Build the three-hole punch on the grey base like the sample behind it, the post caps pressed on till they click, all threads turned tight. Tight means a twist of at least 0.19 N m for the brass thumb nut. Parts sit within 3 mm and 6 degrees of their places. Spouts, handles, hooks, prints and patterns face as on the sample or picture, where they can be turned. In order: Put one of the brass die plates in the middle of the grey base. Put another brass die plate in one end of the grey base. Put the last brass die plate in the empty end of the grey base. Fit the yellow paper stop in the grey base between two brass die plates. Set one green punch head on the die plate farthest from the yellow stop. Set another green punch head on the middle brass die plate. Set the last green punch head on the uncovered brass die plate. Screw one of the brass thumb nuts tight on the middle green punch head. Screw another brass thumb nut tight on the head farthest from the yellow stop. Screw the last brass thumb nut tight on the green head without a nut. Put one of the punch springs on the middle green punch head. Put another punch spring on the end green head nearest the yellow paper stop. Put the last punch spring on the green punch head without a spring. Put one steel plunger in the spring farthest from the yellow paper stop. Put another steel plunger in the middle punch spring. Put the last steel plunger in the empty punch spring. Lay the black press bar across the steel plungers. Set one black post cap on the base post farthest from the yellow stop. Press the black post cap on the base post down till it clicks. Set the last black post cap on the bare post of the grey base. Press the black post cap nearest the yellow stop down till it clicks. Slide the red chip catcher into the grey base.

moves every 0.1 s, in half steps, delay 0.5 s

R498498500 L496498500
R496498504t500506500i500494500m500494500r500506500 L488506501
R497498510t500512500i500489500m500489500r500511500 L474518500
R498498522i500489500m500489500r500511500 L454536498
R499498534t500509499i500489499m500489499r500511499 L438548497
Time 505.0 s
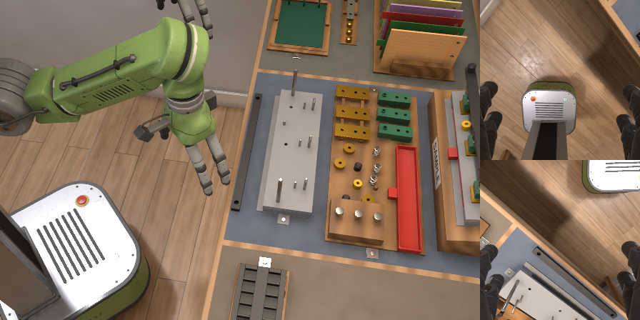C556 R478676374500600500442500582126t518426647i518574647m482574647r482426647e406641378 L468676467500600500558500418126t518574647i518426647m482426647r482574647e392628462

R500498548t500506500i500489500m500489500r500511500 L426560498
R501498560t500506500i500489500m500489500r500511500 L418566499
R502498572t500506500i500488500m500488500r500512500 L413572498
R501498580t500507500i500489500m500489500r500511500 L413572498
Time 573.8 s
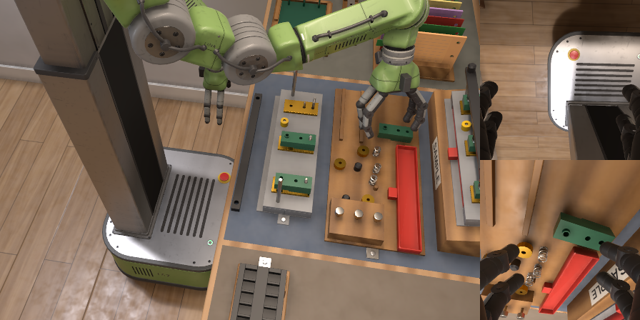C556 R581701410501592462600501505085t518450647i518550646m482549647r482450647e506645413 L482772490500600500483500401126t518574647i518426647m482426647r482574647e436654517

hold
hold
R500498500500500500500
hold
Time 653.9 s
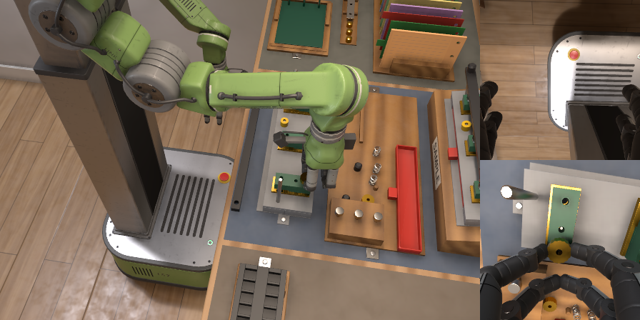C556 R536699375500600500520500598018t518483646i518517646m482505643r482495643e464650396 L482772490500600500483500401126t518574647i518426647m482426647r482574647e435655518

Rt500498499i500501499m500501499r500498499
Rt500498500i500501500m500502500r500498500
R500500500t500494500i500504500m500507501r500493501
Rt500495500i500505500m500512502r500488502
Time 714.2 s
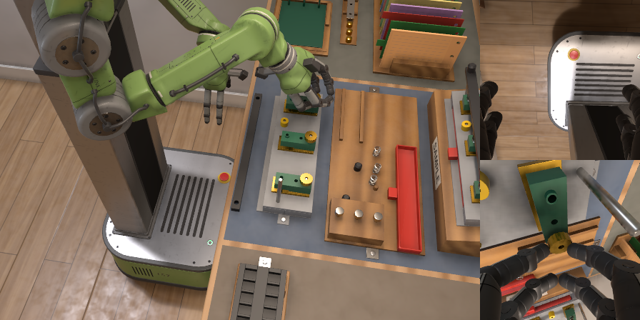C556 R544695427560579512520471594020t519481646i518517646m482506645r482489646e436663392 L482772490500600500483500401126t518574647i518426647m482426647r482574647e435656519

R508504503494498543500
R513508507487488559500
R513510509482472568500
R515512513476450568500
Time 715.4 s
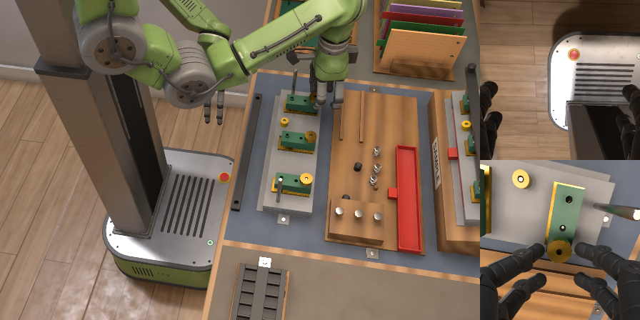C556 R546699430500600500485500599031t519477647i518524647m482523646r482476646e475656406 L482772490500600500483500401126t518574647i518426647m482426647r482574647e435656519

R503500490500568500500t500522489i500468483m500471485r500529485
R503500484500598500500i500469484m500475487
R500498482500616500500t500521491i500471487m500485493r500515493
R496498482500622500500t500518493i500474489m500488495r500512495
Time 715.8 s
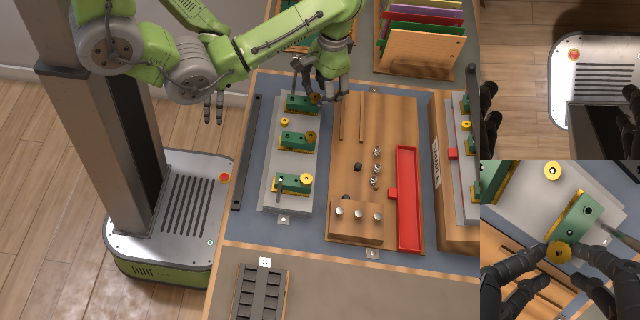C556 R545699432500600500448500585022t519481647i518519647m482518646r482482646e475655406 L482772490500600500483500401126t518574647i518426647m482426647r482574647e435656519

R492498483500622500500t500517493i500475489m500489495r500511495
R489498485500624500500t500516494i500477490m500491496r500509496
R485500487500624500500t500514495i500480492m500494497r500507497
R483500489500624500500t500513495i500482493m500495498r500505498
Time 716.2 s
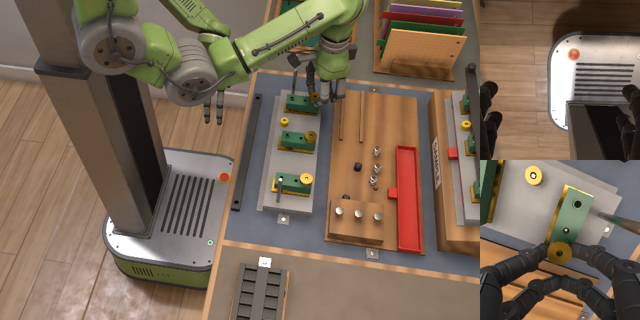C556 R545699429500600500498500600018t519483646i518517646m482505641r482495641e475657406 L482772490500600500483500401126t518574647i518426647m482426647r482574647e435656519

R481498494500624500500t500512496i500484494m500497499r500503499
R480498498500624500500t500511496i500485495m500498499r500502499
R482500502500610500500t500507498i500491497m500499499r500501499
R488500501500576500500t500501500i500498500m500499500r500501500
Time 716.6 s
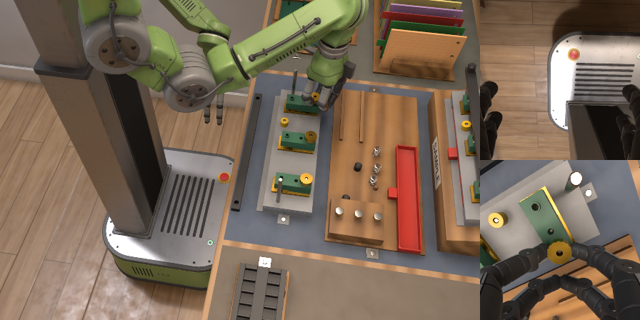C556 R544699426500600500576500566018t518483646i518517646m482506642r482494642e473660404 L482772490500600500483500401126t518574647i518426647m482426647r482574647e435656519

R494500501500540502500t500499500i500500499m500500499r500500499
R496500500500516502500t500499500i500501500m500501500r500499500
Rt500498499i500502499m500502500r500498500
Rt500498499m500503500r500497500
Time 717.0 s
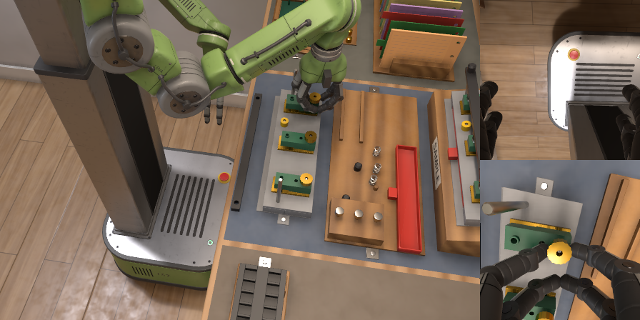C556 R540699425500600500599500484019t518483647i518518647m482506643r482493643e470663404 L482772490500600500483500401126t518574647i518426647m482426647r482574647e435656519

Rt500495500i500505500m500510502r500490502
Rt500496500i500504500m500512503r500488503
Rt500498500i500503500m500511503r500489503
Ri500501500m500508502r500492502
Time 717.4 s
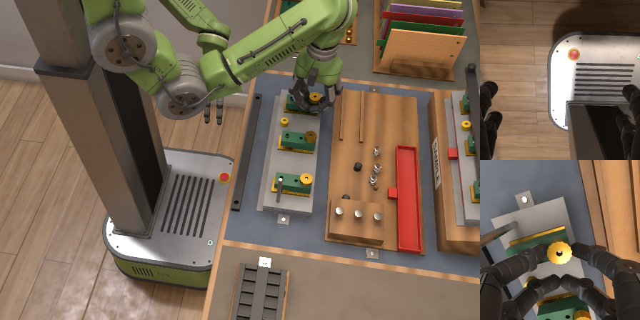C556 R539699425500600500591500458023t518481647i518519647m482508643r482492643e470663404 L482772490500600500483500401126t518574647i518426647m482426647r482574647e435656519

R498500498
Rm500503501r500497501
hold
hold
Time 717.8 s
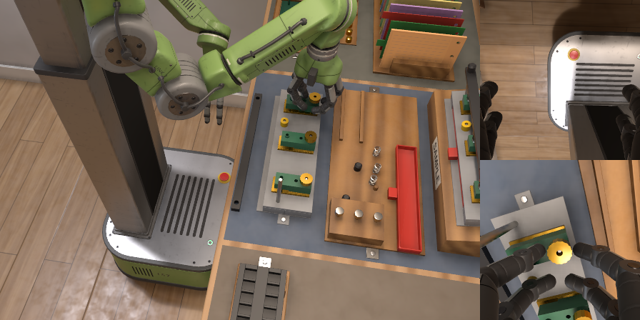C556 R539699425500600500591500458031t518476647i518523646m482517645r482483645e470663404 L482772490500600500483500401126t518574647i518426647m482426647r482574647e435656519

R504500498500470500500
R510500497500438500500
R514498497500408498500
R516498501500390498500
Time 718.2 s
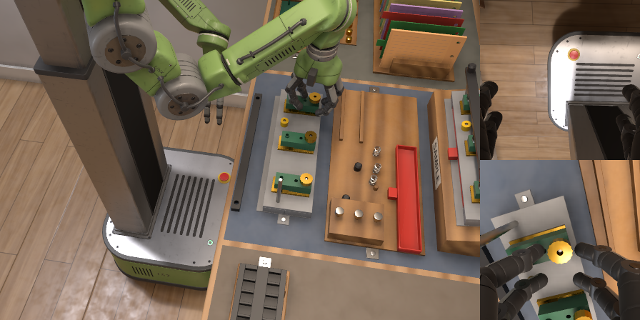C556 R539699425500600500591500458031t518476646i518524646m482523646r482477646e470663404 L482772490500600500483500401126t518574647i518426647m482426647r482574647e435656519

R516498503500380500500
R517500507500376500500
R513500511500376500500
R511500513500378500500
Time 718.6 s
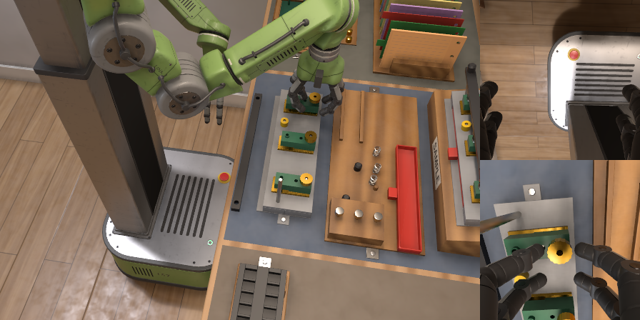C556 R541699425500600500600500495031t518476646i518524646m482523647r482477647e471662404 L482772490500600500483500401126t518574647i518426647m482426647r482574647e435656519

R507498515500378500500
R504498518500376500500t500503500i500498500m500497500r500503500
R500498518500376500500t500505500i500495500m500495500r500505500
R495500516502382500500m500495500
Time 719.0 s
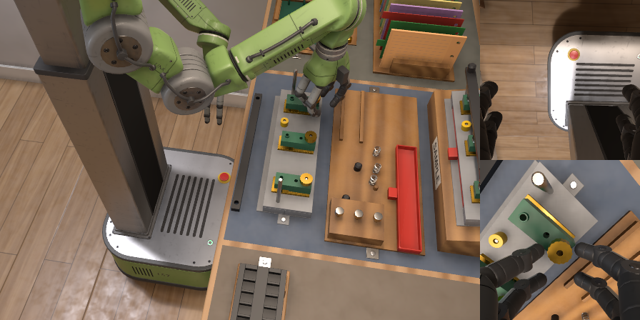C556 R544699426500600500568500574031t518476646i518524646m482523647r482477647e474660405 L482772490500600500483500401126t518574647i518426647m482426647r482574647e435656519

R495498512502414500500t500505500i500496500m500495500r500505500
R495500506500454500500t500504500i500495500m500496500r500504500
R500500498500508500500t500510496i500486494m500486494r500514494
R503498492500554498500t500520490i500472486m500473486r500527486
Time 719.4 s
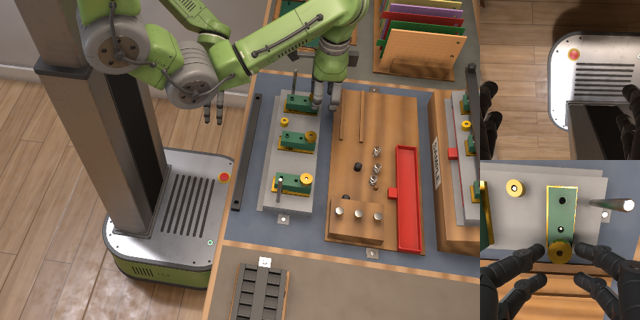C556 R545699430500600500486500599027t518479646i518522646m482521647r482479647e475657406 L482772490500600500483500401126t518574647i518426647m482426647r482574647e435656519

R503498486500590498500t500523488i500468483m500471483r500529483
R500498482500612500500t500520490i500472486m500483491r500517491
R498498480500622500500t500519492i500472487m500485493r500515493
R494498480500624500500i500473488
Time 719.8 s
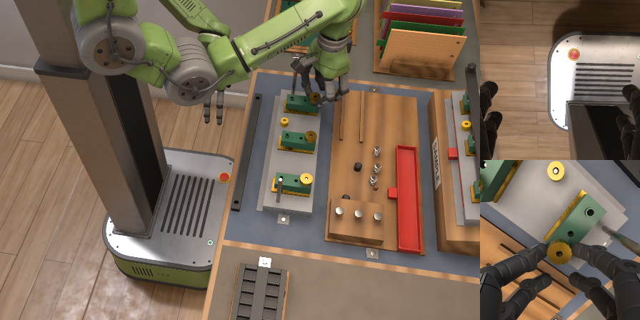C556 R545699431500600500452500588020t518481647i518518646m482515646r482485646e475656406 L482772490500600500483500401126t518574647i518426647m482426647r482574647e435656519

R490498483500624500500m500486494r500514494
R487498485500624500500t500517493i500474489m500487494r500513494
R485498489500622500500t500516494i500476490m500489495r500511495
R483498491500624500500t500514495i500478491m500491496r500509496
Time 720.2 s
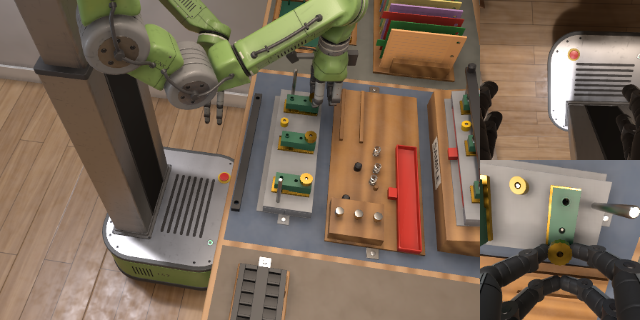C556 R545699428500600500524500597018t518483646i518517646m482505641r482495641e475659405 L482772490500600500483500401126t518574647i518426647m482426647r482574647e435656519

R482498496500624500500t501513495i500480492m500492497r500508497
R480500498500618500500t500510497i500486495m500495498r500505498
R484500499500586500500t500504499i500495499m500498499r500502499
R490500501500552500500t499500500i500501500m500500499r500500499
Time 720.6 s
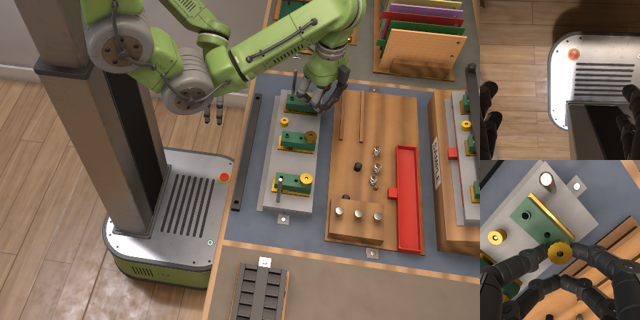C556 R543699425500600500590500544018t518483646i518517646m482505642r482494642e473661404 L482772490500600500483500401126t518574647i518426647m482426647r482574647e435656519

R496500500500522500500t500499500m500501500r500499500
R498500498t500498500i500501500m500502500r500498500
Rt500498499i500502499m500502500r500498500
Rt500495499i500505500m500508501r500492501
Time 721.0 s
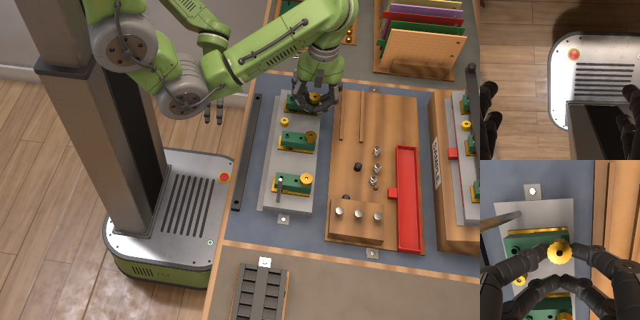C556 R539699425500600500594499467020t518482647i518518647m482506643r482494643e470664404 L482772490500600500483500401126t518574647i518426647m482426647r482574647e435656519

Rm500511502r500489502
Rt500498500i500503500m500512503r500488503
R500498500500494500500m500509502r500491502
R504498498500468500500m500506502r500494502
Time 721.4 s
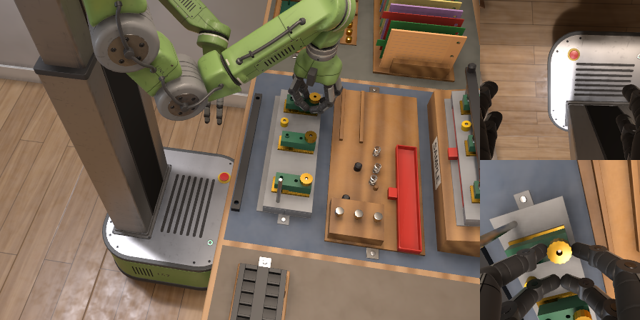C556 R539699425500600500591499458024t518480647i518520647m482508643r482492643e470664404 L482772490500600500483500401126t518574647i518426647m482426647r482574647e435656519

R508500497500438500500
R512500499500406500500m500502501r500498501
R516500501500386500500
R516500503500378500500
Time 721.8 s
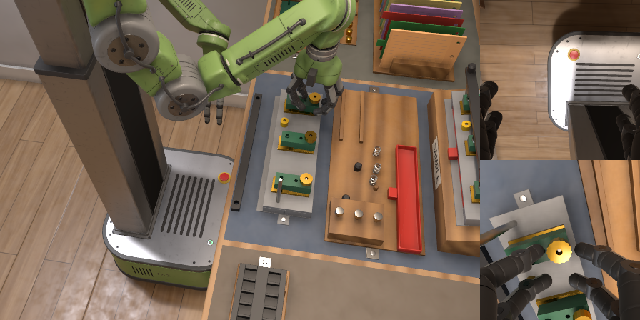C556 R539699425500600500591499459031t518476646i518524646m482520645r482480645e470664404 L482772490500600500483500401126t518574647i518426647m482426647r482574647e435656519

R517500507500376500500e514482503
R513498511500378500500e510480505 Le506496497
R511498513500378500500
R505500516500376500500
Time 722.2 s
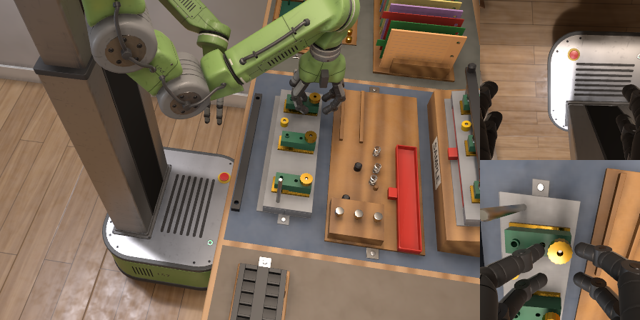C556 R542699425500600500598500518031t518477646i518524646m482523647r482477647e472662404 L482772490500600500483500401126t518574647i518426647m482426647r482574647e435656519

R504498518500376500500t500503500i500497500m500497500r500503500
R500500518500376500500t500504500i500496500m500495500r500505500
R497498516500386500500t500504500i500496500m500495500
R495498512502418500500t500504500i500496500m500495500r500505500
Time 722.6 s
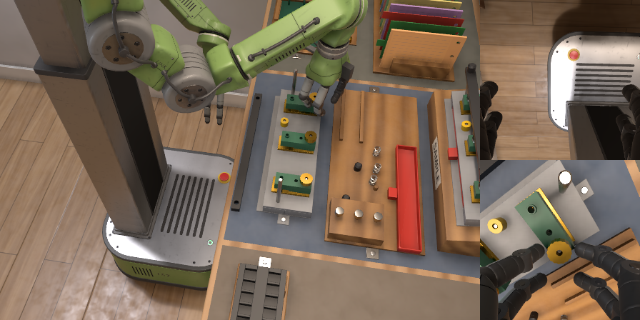C556 R545699427500600500549500587031t518477646i518524646m482523647r482477647e474659405 L482772490500600500483500401126t518574647i518426647m482426647r482574647e435655518

R496498504502458500500t500504500i500496500m500496500r500504500
R500500496500512500500t501500500i500498500m500499500r500501500
R501500490500558500500t500511496i500484494m500484494r500515494
R501500486500594500500t500520491i500471486m500472486r500527486
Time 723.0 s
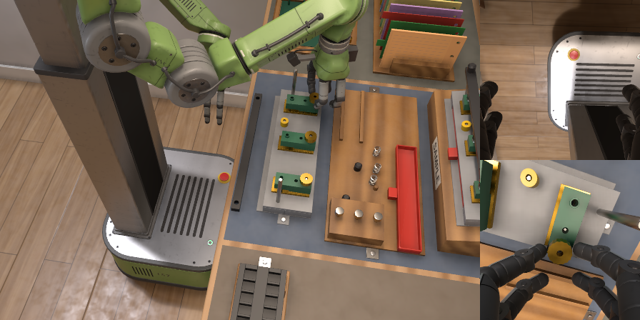C556 R545699431500600500465500594024t518480646i518521646m482519647r482481647e475656406 L482772490500600500483500401126t518574647i518426647m482426647r482574647e435655518

R500500482500612498500t500522490i500469484m500471484r500529484
R498500480500620500500i500471486m500482490r500519490
R494498480500624500500t500518492i500474489m500486493r500515493
R490498483500624500500t500516493i500477490m500488494r500513494
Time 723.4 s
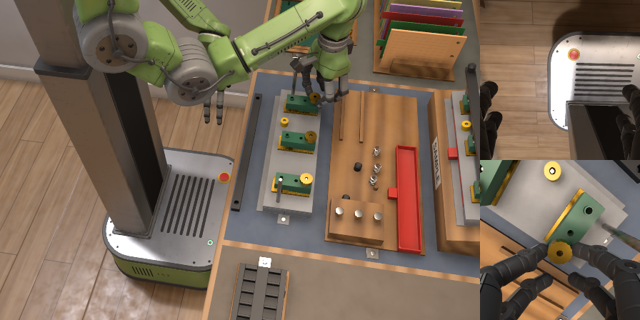C556 R545699431500600500465500594021t519481647i518519646m482514646r482485646e475657406 L482772490500600500483500401126t518574647i518426647m482426647r482574647e435655518

R487498485500624500500t500515494i500478491m500489495r500511495
R485498489500624500500t500513495i500480492m500491496r500509496
R483498491500624500500i500481493m500492497r500508497
R482498496500624500500t500512496i500482493m500493497r500507497
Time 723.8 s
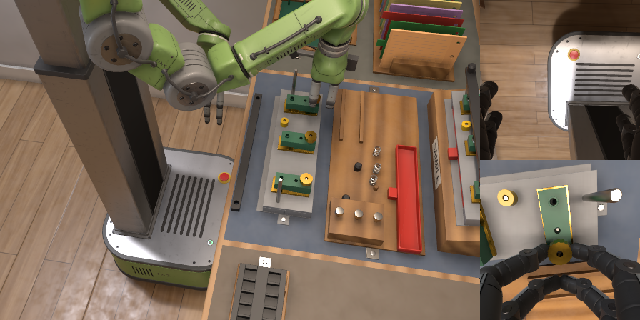C556 R545699427500600500546500589018t518483646i518517646m482505642r482494642e474659405 L482772490500600500483500401126t518574647i518426647m482426647r482574647e435655518

R482500498500614500500t500509497i500488496m500495498r500505498
R486500499500582502500t500503499i500496499m500498499r500502499
R490500501500548502500t500499500i500501500m500501500r500499500
R496500498500522500500i500501500
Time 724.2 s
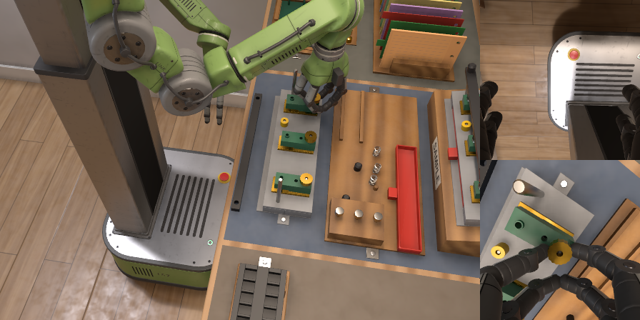C556 R542699425500600500598500520019t518483646i518517646m482506643r482494643e472662404 L482772490500600500483500401126t518574647i518426647m482426647r482574647e435655518

Rt500498500i500502500m500502500r500498500
Rt500498500i500502500m500502500r500498500
R498500500t500495500i500505500m500508501r500491501
Ri500503500m500512502r500488502
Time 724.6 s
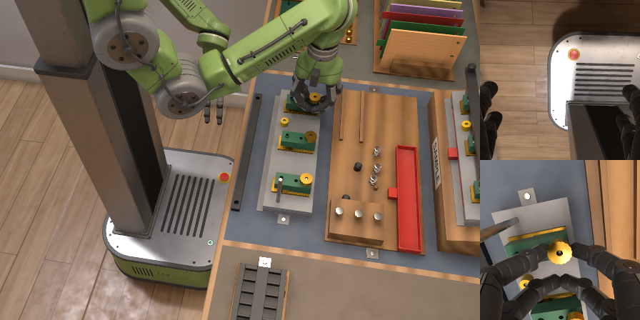C556 R539699425500600500592500460021t518482647i518518647m482507643r482493643e470663404 L482772490500600500483500401126t518574647i518426647m482426647r482574647e435655518

Rt500498500m500512503r500488503
R500500500500490500500i500501500m500509502r500492502
R504500498500464500500m500506501r500495501
R510498497500434500500r500497501
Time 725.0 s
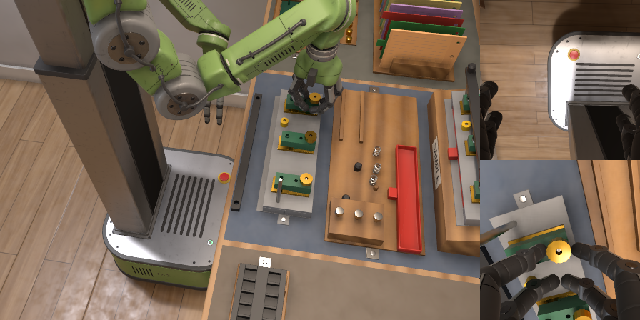C556 R539699425500600500590500457026t518479647i518521647m482509644r482490643e470663404 L482772490500600500483500401126t518574647i518426647m482426647r482574647e435655518

R514498497500406500500
R516500501500386500500
R516500505500378500500
R515498507500376500500
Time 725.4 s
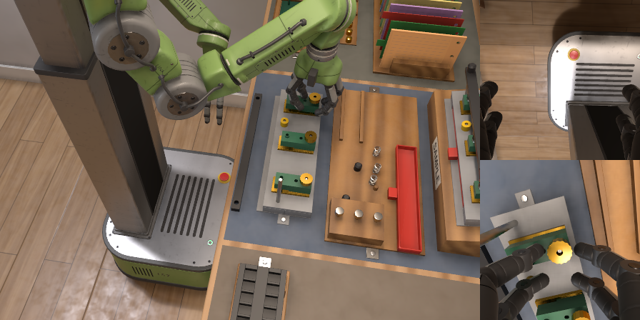C556 R539699425500600500595500467031t518476647i518523647m482521646r482479646e470663404 L482772490500600500483500401126t518574647i518426647m482426647r482574647e435655518

R513498511500378500500
R511500513500378500500
R507500515500376500500
R502498518502376500500t500504500i500496500m500497500r500504500
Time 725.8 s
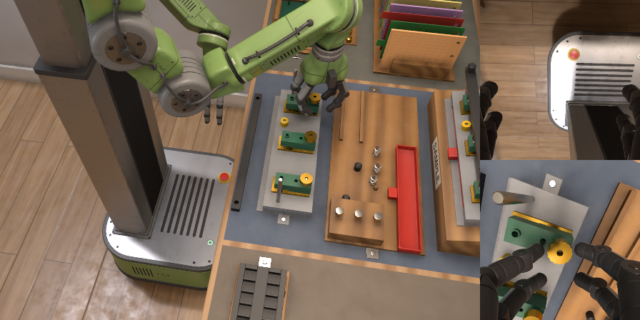C556 R543699425500600500591500542031t518476647i518523647m482523646r482477647e473661404 L482772490500600500483500401126t518574647i518426647m482426647r482574647e435655518

R498498518502376500500t500506500i500495500m500496501r500505500
R495498516500388500500i500495500m500496500r500505500
R497498510500422498500t500505500i500495500m500496500r500505500
R496500504t500503499i500497499m500497499r500503499
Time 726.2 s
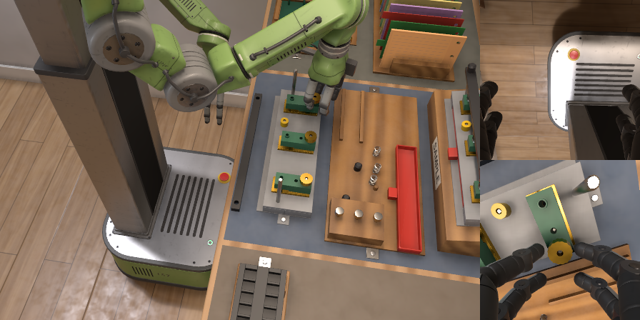C556 R545700428500600500526500597031t518476647i518523647m482523646r482477647e475659406 L482772490500600500483500401126t518574647i518426647m482426647r482574647e435655518

R500500496500516500500t500513495i500483493m500483494r500517493
R501500490500560500500t500521490i500471486m500472487r500528486
R503498486500596500500t500521490i500471486m500474487
R500498482500614500500t500520491i500472487m500485493r500515493
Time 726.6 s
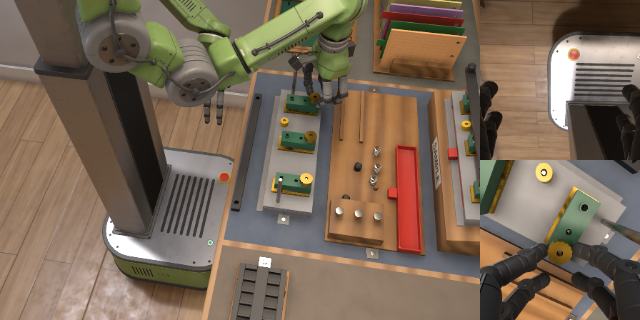C556 R545699431500600500453500588022t518481647i518519647m482520647r482482647e475657406 L482772490500600500483500401126t518574647i518426647m482426647r482574647e435655518

R498498482500622500500t500518493i500475489m500489495r500511495
R494498482500624500500t500516494i500478491m500491496r500508497
R490498483500624500500t500514495i500480492m500493497r500506497
R489498485500624500500t500513495i500482493m500494498r500505498
